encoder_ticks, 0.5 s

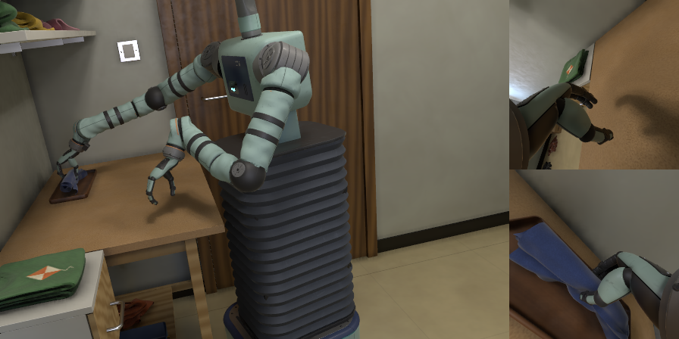R joints 47 52 -37 45 71 -48 26, 623 -497 40, 0 0 -100, 97 -24 0, 19, tips 12 20 105, 18 51 106, 3 51 106. L joints 36 18 -55 116 57 -147 141, 395 50 74, 0 0 -100, -94 -35 0, 53, tips 13 -6 104, 18 -72 105, 4 -72 105. Torso joints 272. Base. Camera 636 1282 534, -38 -87 -32, -89 43 -11
2588,2635,1630,2565,2855,1501,2344,19,12,20,105,18,51,106,3,51,106,2456,2255,1423,3367,2695,379,3654,53,13,-6,104,18,-72,105,4,-72,105,272,0,0,2048

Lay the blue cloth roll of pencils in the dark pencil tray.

2532,2654,1628,2637,2819,1518,2398,4,13,32,102,18,43,103,3,47,104,2457,2256,1422,3366,2695,381,3653,54,13,-6,104,18,-72,105,4,-73,105,272,0,0,2048
